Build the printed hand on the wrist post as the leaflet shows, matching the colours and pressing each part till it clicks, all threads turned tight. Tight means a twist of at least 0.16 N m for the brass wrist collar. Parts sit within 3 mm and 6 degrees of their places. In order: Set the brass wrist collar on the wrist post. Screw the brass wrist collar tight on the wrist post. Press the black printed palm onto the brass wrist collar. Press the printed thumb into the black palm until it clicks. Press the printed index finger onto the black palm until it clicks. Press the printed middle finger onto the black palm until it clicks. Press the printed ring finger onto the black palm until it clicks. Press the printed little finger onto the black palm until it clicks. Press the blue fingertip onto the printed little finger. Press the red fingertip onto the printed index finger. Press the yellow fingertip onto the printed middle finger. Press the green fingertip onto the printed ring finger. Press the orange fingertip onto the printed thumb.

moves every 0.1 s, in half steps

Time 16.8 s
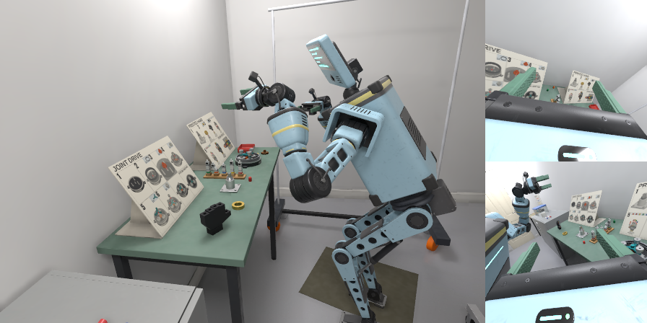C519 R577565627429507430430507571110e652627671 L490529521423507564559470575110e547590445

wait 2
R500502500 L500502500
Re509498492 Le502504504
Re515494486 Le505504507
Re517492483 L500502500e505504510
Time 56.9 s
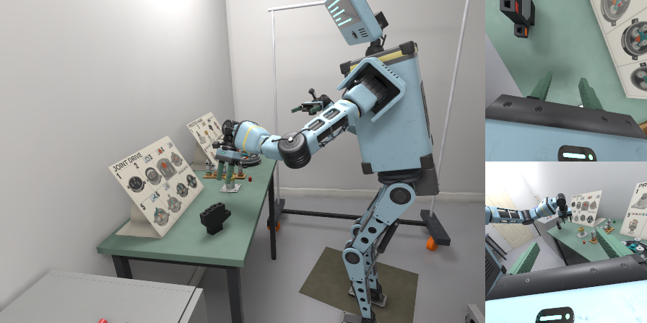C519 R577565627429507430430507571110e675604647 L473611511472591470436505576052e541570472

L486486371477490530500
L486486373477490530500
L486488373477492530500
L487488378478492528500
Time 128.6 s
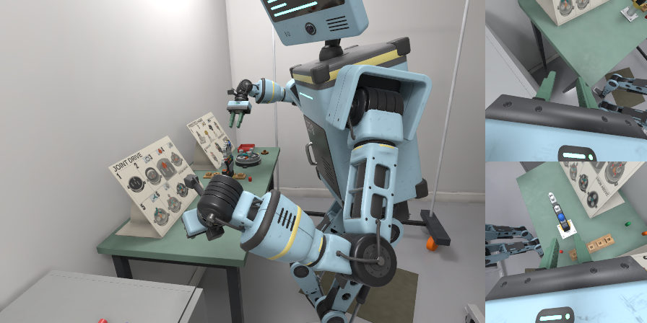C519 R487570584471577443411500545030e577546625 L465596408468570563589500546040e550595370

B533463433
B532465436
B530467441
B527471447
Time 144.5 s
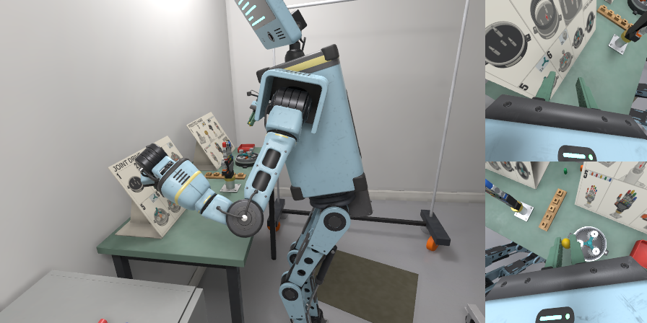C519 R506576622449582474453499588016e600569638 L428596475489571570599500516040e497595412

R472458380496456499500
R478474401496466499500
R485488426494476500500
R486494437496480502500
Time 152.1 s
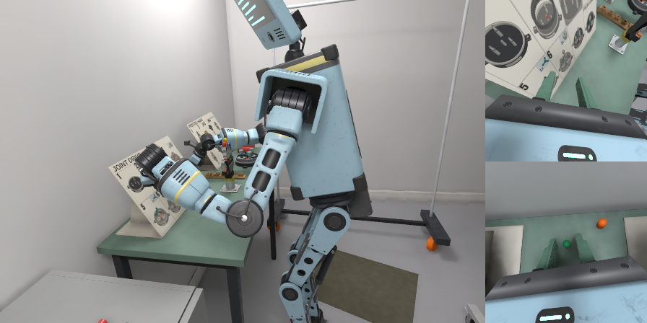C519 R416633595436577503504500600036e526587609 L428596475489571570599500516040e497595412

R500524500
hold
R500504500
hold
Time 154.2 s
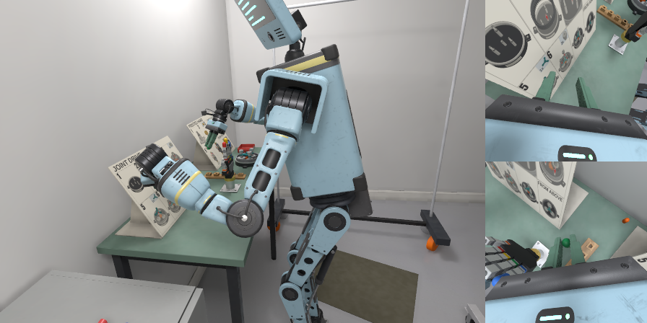C519 R455590576458583464435499576016e538573633 L428596475489570570599500516040e497595412

R589418447494450500500
R591430439493450502500
R593440427492448501500
R592456419490450502500
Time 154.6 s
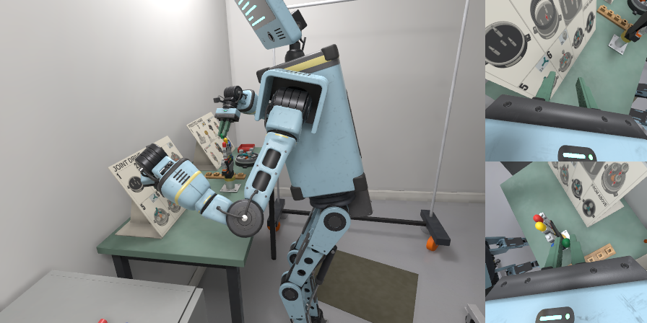C519 R475575562473581447411501546016e539568636 L428596475489571570599500516040e497595412

R588470415490452505500
R571482424492462503500
R550492443493472502500
R528498468496484502500
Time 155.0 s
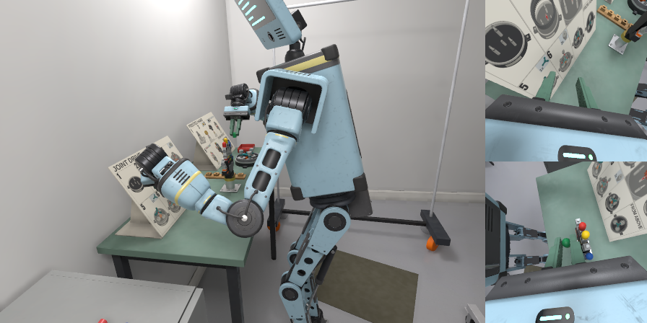C519 R489572548485577438403500523016e537570633 L428596475489571570599500516040e497595412

hold
hold
hold
hold
R474504515
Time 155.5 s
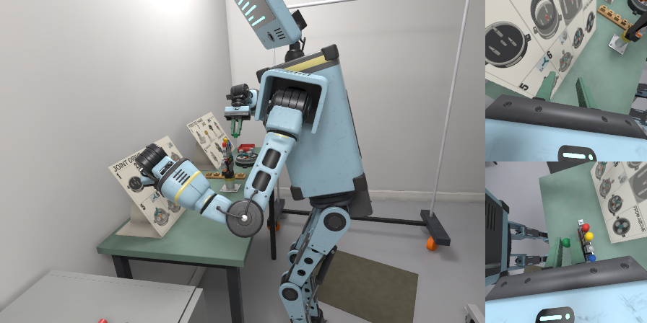C519 R489572548486577438402500522016e536571633 L428596475489571570599500516040e497595412

R450510530500498500500
R450514530
R462518522
R480522511e502512494
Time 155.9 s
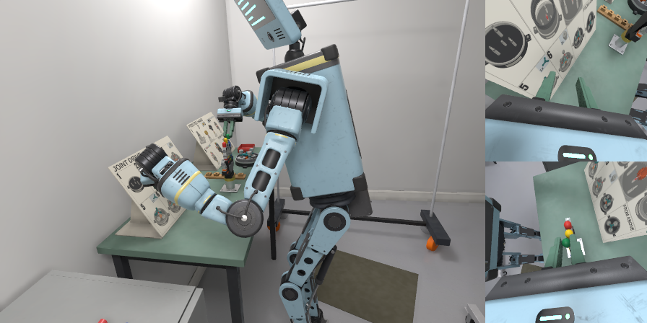C519 R479575553487577437402500521016e536571633 L428596475489571570599500516040e497595412

R493524505
R499524502
R499522502
R500518500
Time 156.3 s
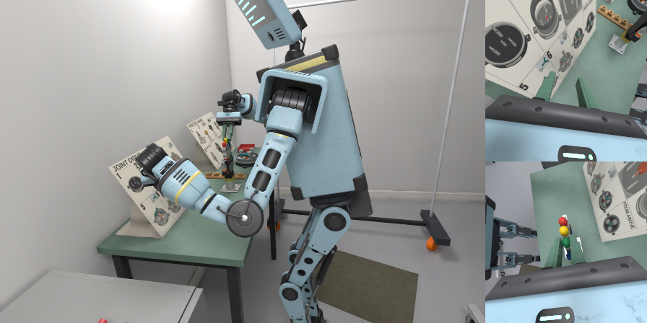C519 R479579554486576437402499521016e537573632 L428596475489571570599500516040e497595412

R500514500
hold
hold
R500516500
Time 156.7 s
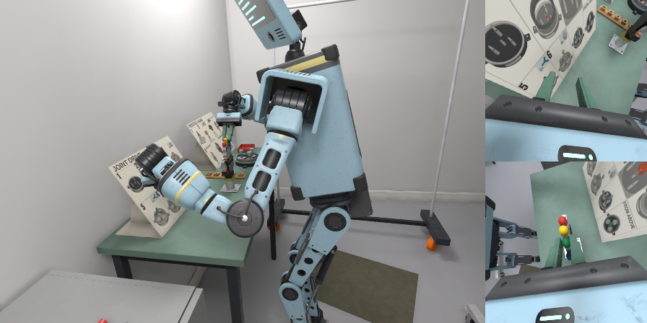C519 R479580554486576437402499521016e538573632 L428596475489571570599500516040e497595412

R500518500
R500518500
hold
R500512500
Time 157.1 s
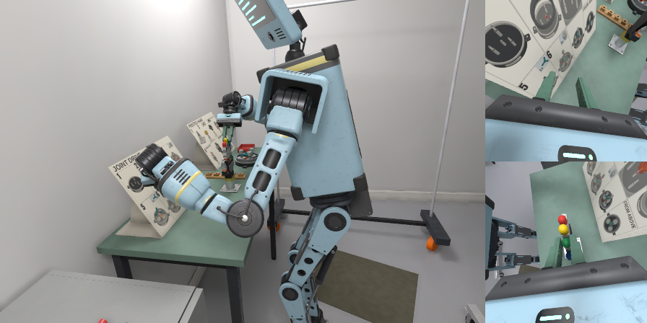C519 R479580554486576436402499521016e539574632 L428596475489571570599500516040e497595412

R500506500
R500502500
R500500500
R500498500
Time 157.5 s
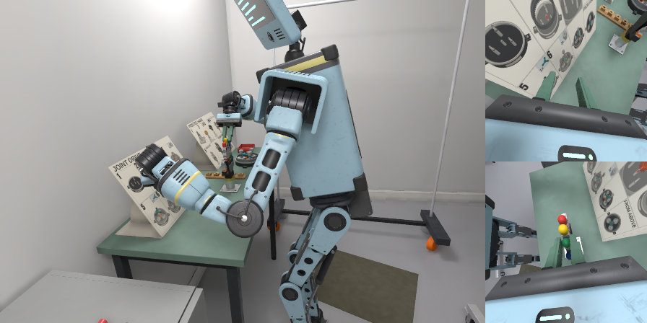C519 R479580554486577437402500521016e538574632 L428596475489571570599500516040e497595412

hold
hold
R500498500500500500514
hold
hold
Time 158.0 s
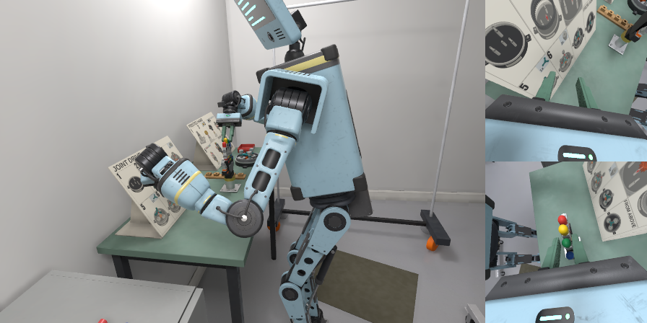C519 R479580554486577437402500521030e538573632 L428596475489571570599500516040e497595412

hold
hold
hold
R496472502501504498500
R488448508505512494500
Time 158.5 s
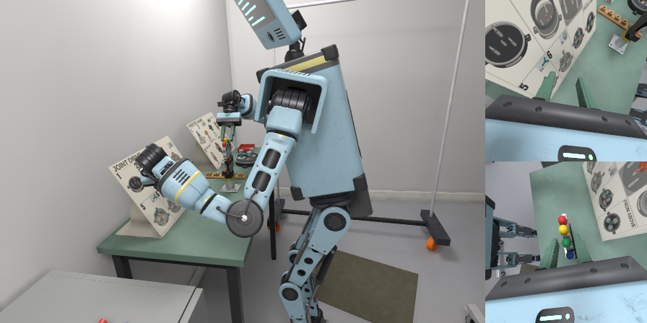C519 R478578554486577438403500522030e537572632 L428596475489571570599500516040e497595412

R468460525513536485500
R448486542520562477506
R434498551523578477500
R427504556522584484500
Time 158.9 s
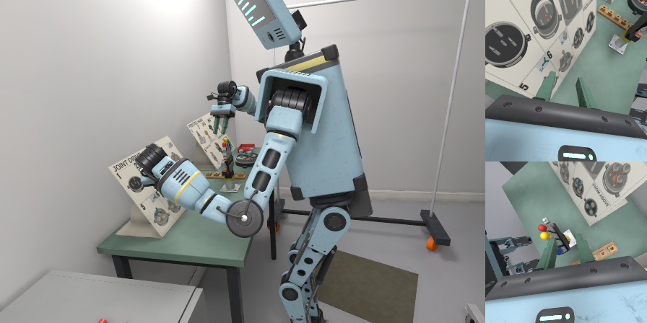C519 R468573562476587457420508560036e528564632 L428596475489571570599500516040e497595412

R429510557519588490500
R432516557518592495500
R434522554517592502500
R437530554516592506500e469488478
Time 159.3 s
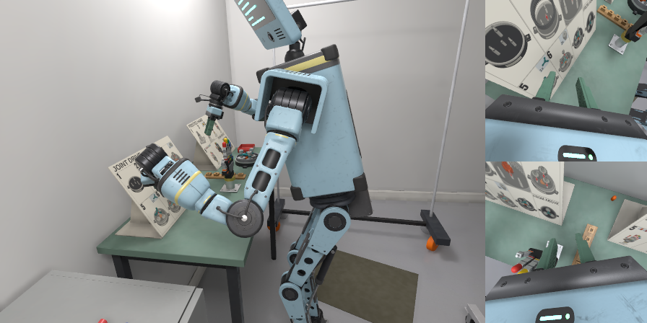C519 R453576574463592491476500597036e521560628 L428596475489571570599500516040e497595412

R440536554514590512500e472486481
R441540552513590519500e472472486
R442542551512588526500e471470485
R445538550511582533500e470470482
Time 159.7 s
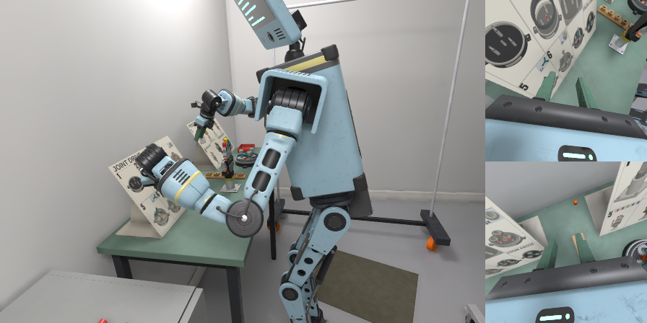C519 R440585585458587527543493590036e515555624 L428596475489571570599500516040e497595412

R456534541508566533500e475472483
R468524531506546527500e479476484
R484514515502524515500e488486489
R496506505502508507500
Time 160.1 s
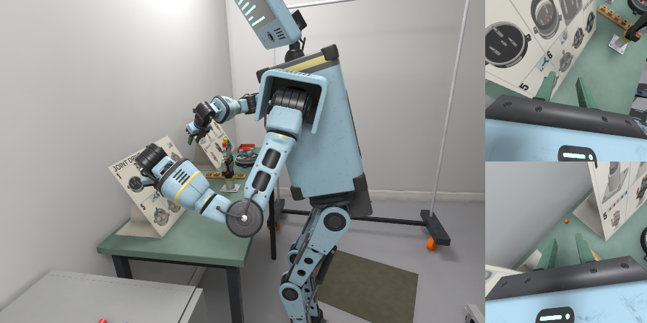C519 R433590592457577547573500568036e510550621 L428596475489571570599500516040e497595412

hold
hold
hold
R494518500e495496496
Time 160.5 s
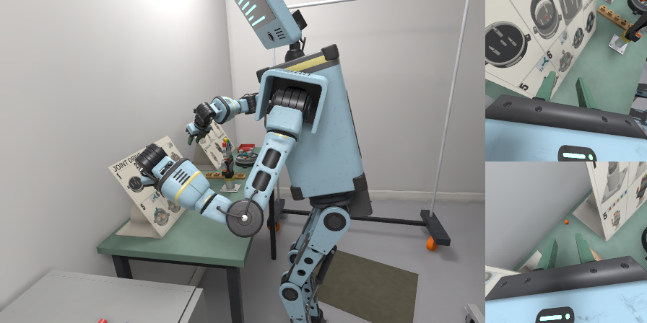C519 R433590592456576547574500568036e510550621 L428596475489571570599500516040e497595412

R487538502e492494493
R481546510e495504493
R479548518498500499500e498514493
R476550524
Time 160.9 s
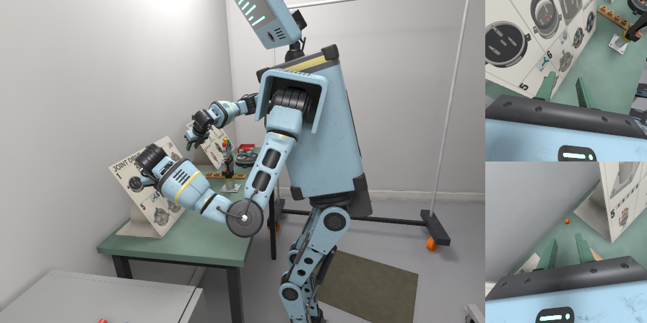C519 R429600594457577547574500568036e509551620 L428596475489571570599500516040e497595412

R472548529
R472548532
R472548532
R472548529
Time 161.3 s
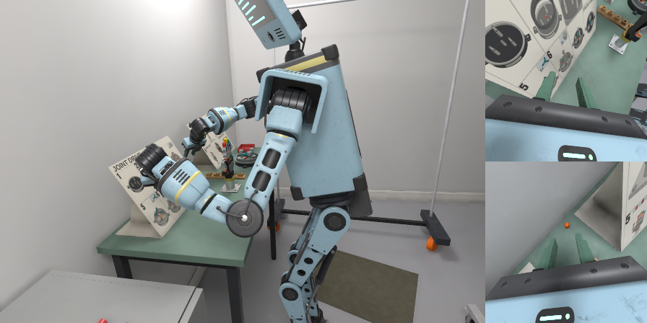C519 R423611601457577547574500567036e509555618 L428596475489571570599500516040e497595412

R472548529
R472546532
R474546530
R476544527
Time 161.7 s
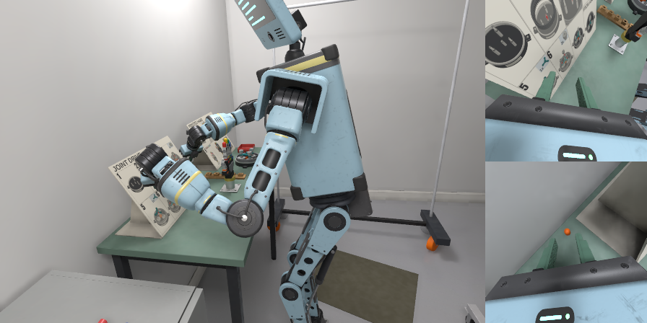C519 R417621607457577547574500567036e508559613 L428596475489571570599500516040e497595412

R479538524
R487522515502500501500
hold
hold
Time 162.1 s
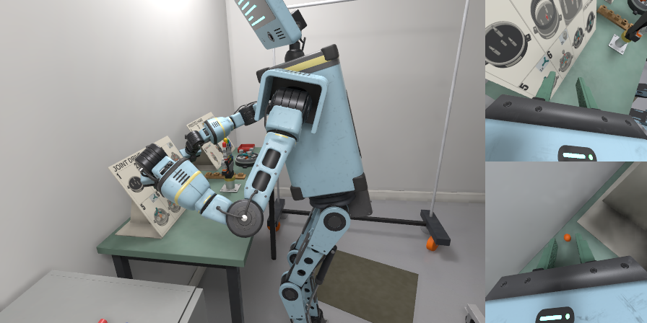C519 R414627610457577547574500567036e507561610 L428596475489571570599500516040e497595412

hold
hold
R489516509
R483530517
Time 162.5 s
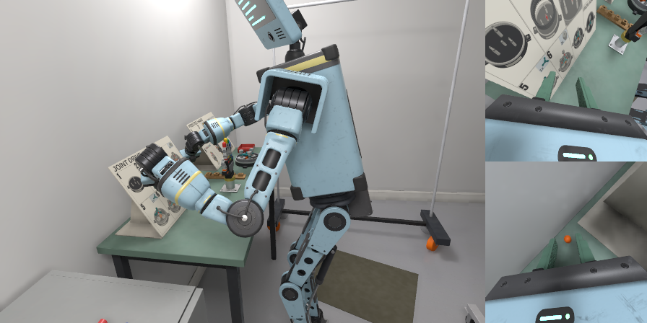C519 R413629612457577548574500567036e506561609 L428596475489571570599500516040e497595412

R486536517
R489532512
R495528506
R499520502
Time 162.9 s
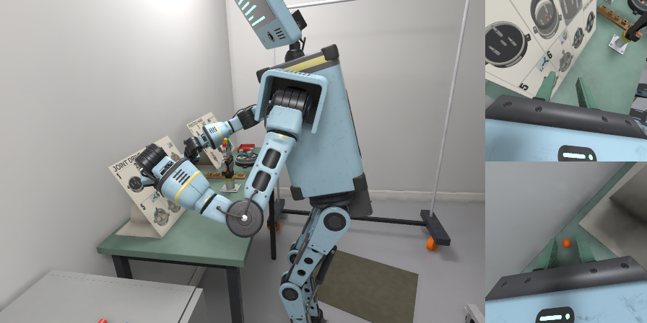C519 R411636614457577547574500567036e504564603 L428596475489571570599500516040e497595412

R498510499500498500500
R500504500
hold
R500500500500500500464
R500500500
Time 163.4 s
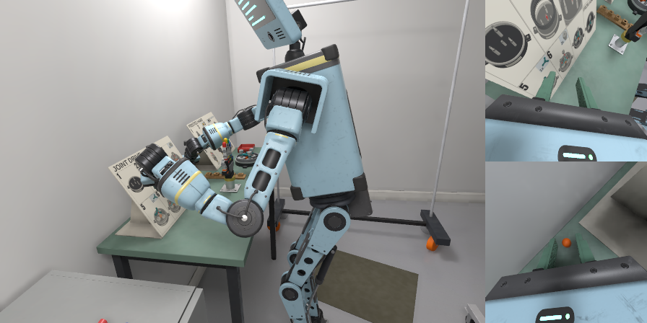C519 R411637614457577547573500568036e504565603 L428596475489571570599500516040e497595412

hold
hold
hold
hold
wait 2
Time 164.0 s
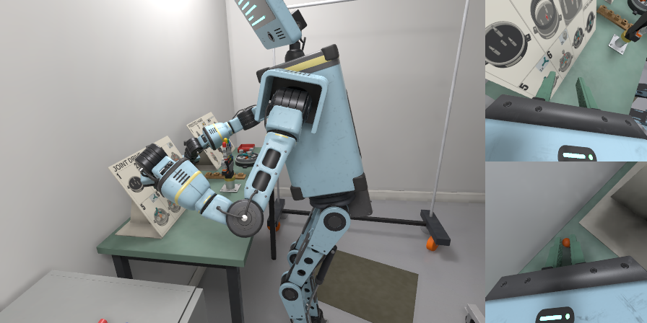C519 R411637614457577547573500568016e504565603 L428596475489571570599500516040e497595412

R503480497
R508458491
R516450482
R525452474
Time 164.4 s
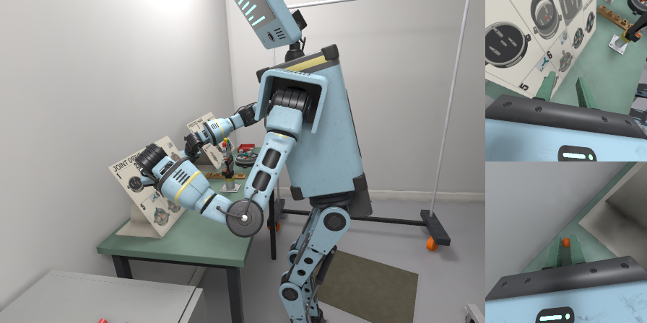C519 R413628611456577547573500568016e506562608 L428596475489571570599500516040e497595412

R532446467
R536440462e509472535
R537438461
R537438461
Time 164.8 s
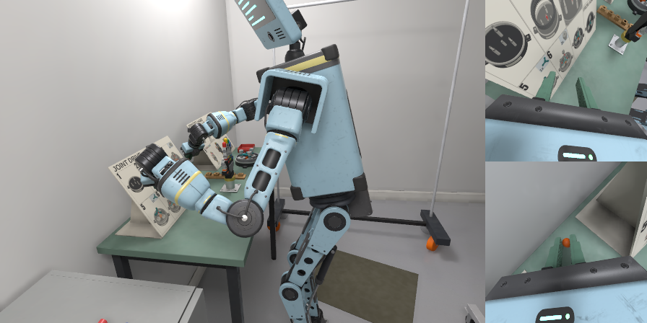C519 R421615603456576547573500568016e509557616 L428596475489570570599500516040e497595412

R536438459
R536436459
R537436458498502499500
R536436459
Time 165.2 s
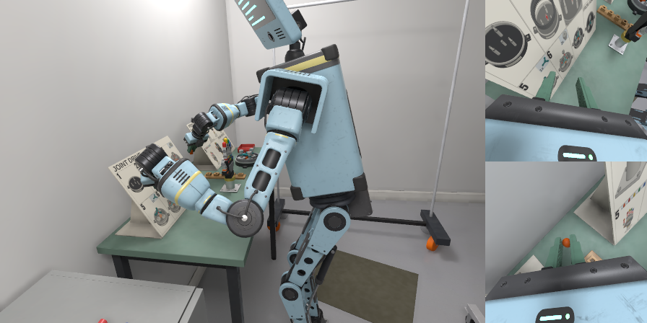C519 R429600594456577547573500568016e510552620 L428596475489570570599500516040e497595412

R536438459
R532444464e490464502
R520464477e492468501
hold
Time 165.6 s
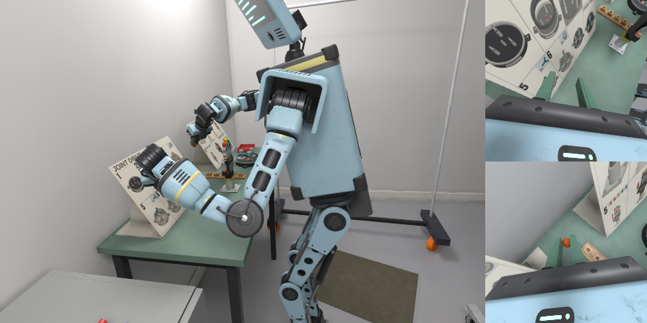C519 R435590588457577547574500568016e509546621 L428596475489570570599500516040e497595412

hold
hold
hold
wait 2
R500500497
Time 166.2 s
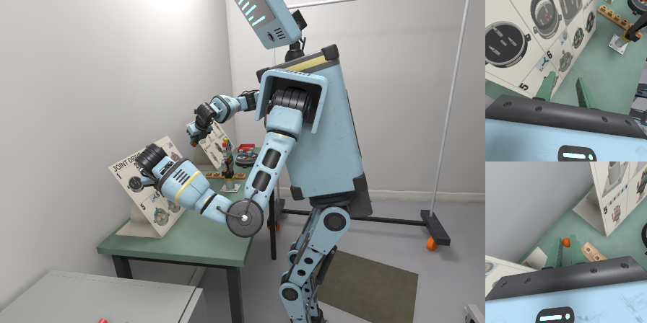C519 R434591588457577547574500568016e508546621 L428596475489571570599500516040e497595412

hold
hold
hold
R499486465500492500500
R499474428500484500500
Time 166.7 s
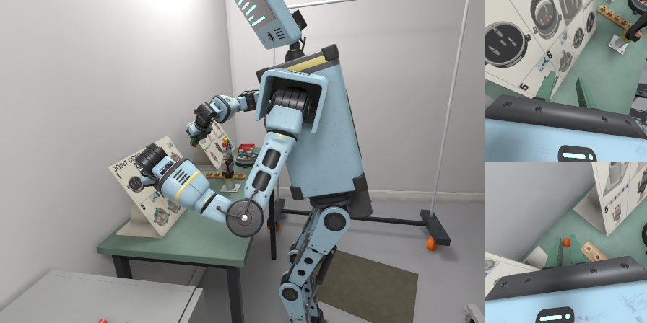C519 R434590585456577546572500569016e507545619 L428596475489571570599500516040e497595412

R507466395500476497500e465466461
R517468377500470497500e464460456
R531474370498468499500e467474453
R545484375498468499500e473484455
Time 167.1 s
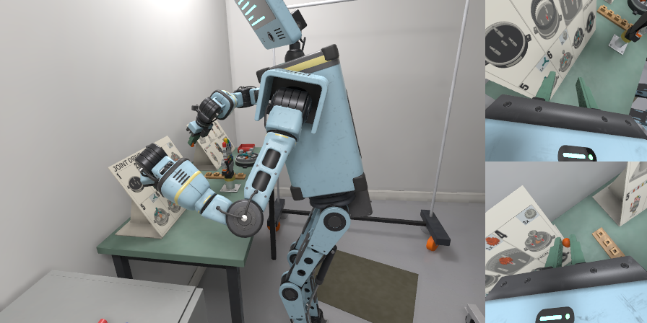C519 R438583560448577535556500583016e500539610 L428596475489571570599500516040e497595412

R561494381500466500500e474476456
R572500387500468500500e477478456
R582512397500470500500e480476453
R587518409500470500500e481480452
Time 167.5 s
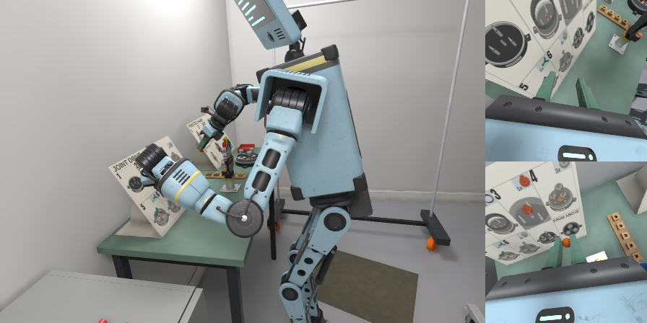C519 R454583535440577522534500594016e495534600 L428596475489571570599500516040e497595412

R577516427500476500500e483484456
R557516447501484498500e486478458
R529506473500490500500e493476475
hold
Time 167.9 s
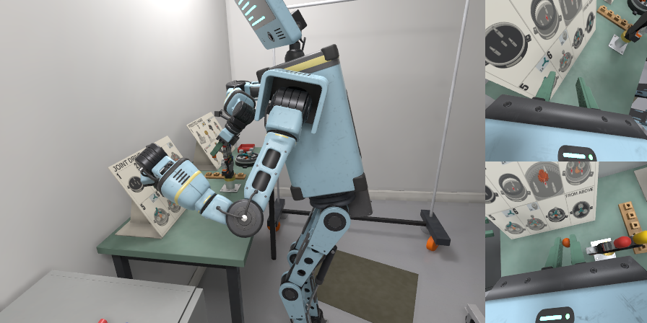C519 R466585523437577513521500598016e492530591 L428596475489570570599500516040e497595412

hold
hold
hold
hold
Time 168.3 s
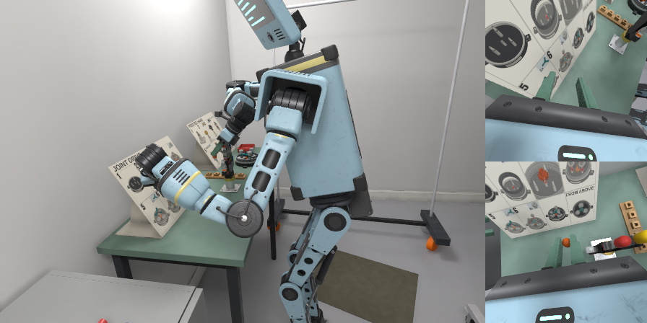C519 R467585523437577513521500598016e492530592 L428596475489571570599500516040e497595412

R516506524
R532512549
R532516552
R524518539
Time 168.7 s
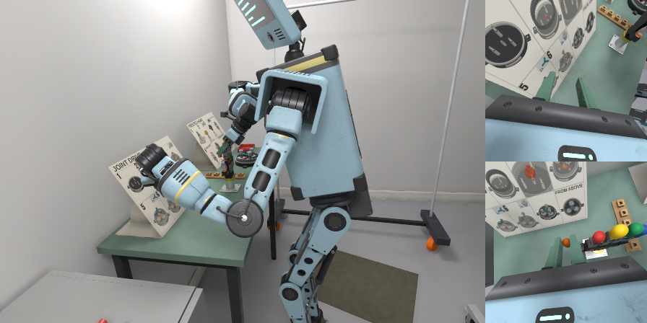C519 R472588532437577513521501598016e494531599 L428596475489571570599500516040e497595412

R513522522
R505524507
R500524500
R500526500501500498500
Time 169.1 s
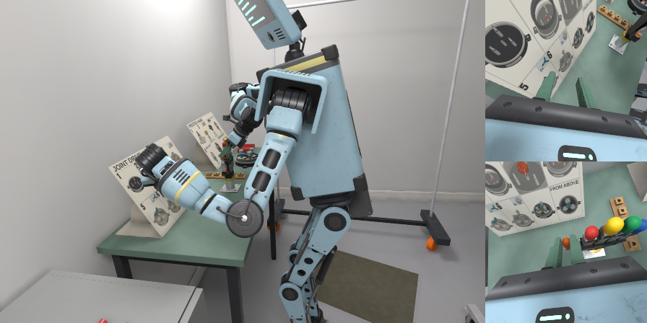C519 R473591534436576513521501598016e495534601 L428596475489571570599500516040e497595412

R502522501
hold
hold
R497512503
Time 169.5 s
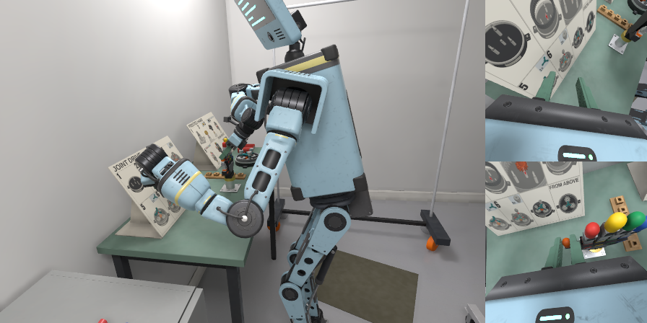C519 R474593534436576513521500598016e495535601 L428596475489571570599500516040e497595412

hold
R497514500
R498518499
R498522499
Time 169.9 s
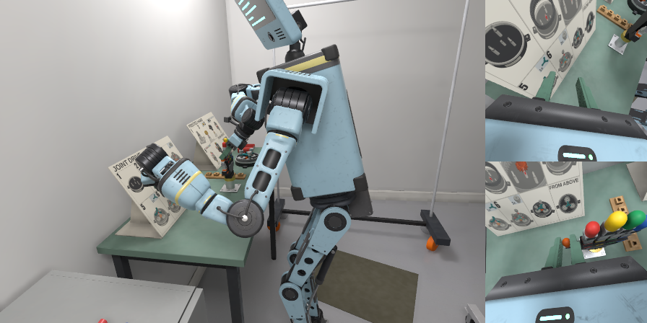C519 R474593533436576514521500598016e495535600 L428596475489571570599500516040e497595412

R498522499
R498518499
R498512499
R498508499e502494501
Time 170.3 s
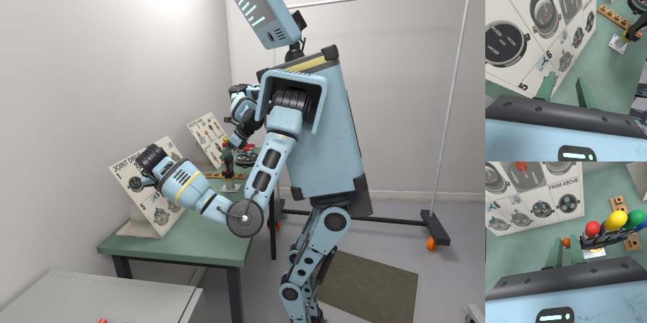C519 R474593533436576514521500598016e495535600 L428596475489571570599500516040e497595412

R498504499
hold
hold
hold
R498504499500500503500e498494496
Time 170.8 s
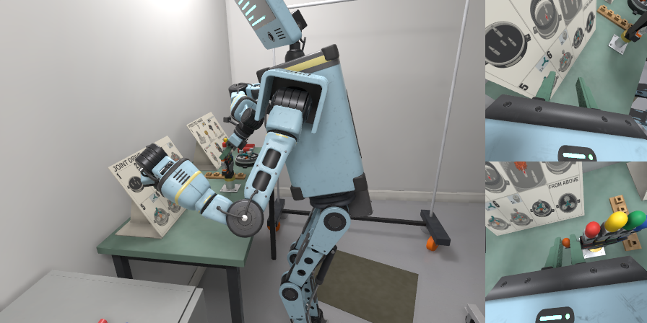C519 R474593533437576514521500598016e495534600 L428596475489571570599500516040e497595412

R498502499500500506500e495486490
R498502499502498507500e495482488
R498502499502498507500e493482486
R498500499502500507500e495480485
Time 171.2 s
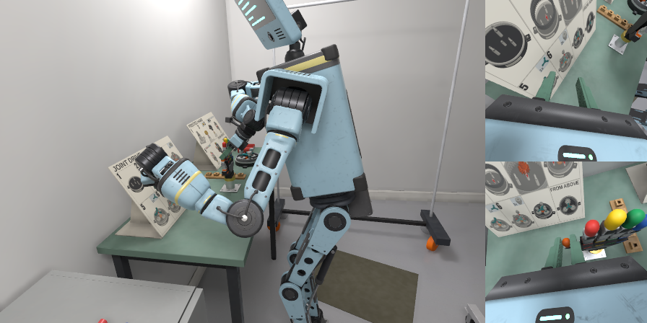C519 R474593533433573514520500598016e494530598 L428596475489571570599500516040e497595412

R498500499502500507500e495482482
R498500499501500508500e495480482
R498500499501500508500
Re499490489
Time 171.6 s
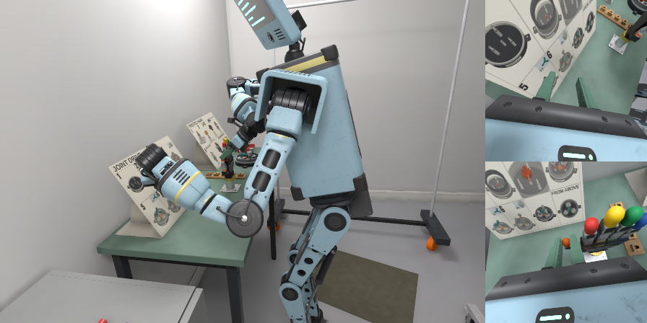C519 R474593533429569515521500598016e493527595 L428596475489571570599500516040e496595412

R498500499
hold
hold
R498508499
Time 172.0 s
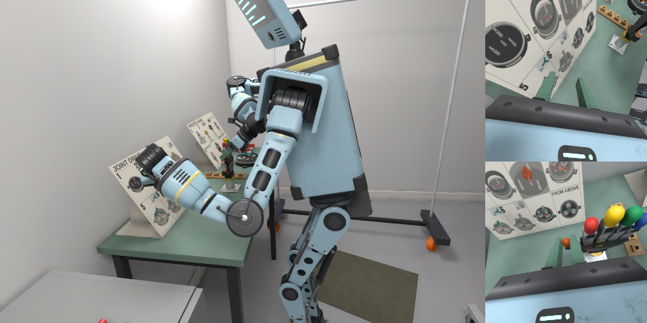C519 R474593533429569515521500598016e493526594 L428596475489571570599500516040e497595412

R498516499
R498520499
R498522499
R500516500
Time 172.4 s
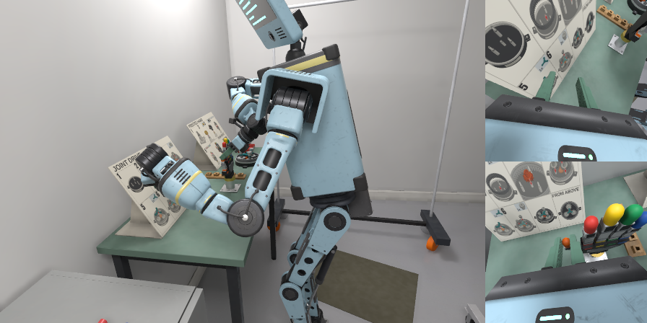C519 R474593533427567516521500598016e493527593 L428596475489571570599500516040e497595412

R500510500
R498506499
R498504499
hold
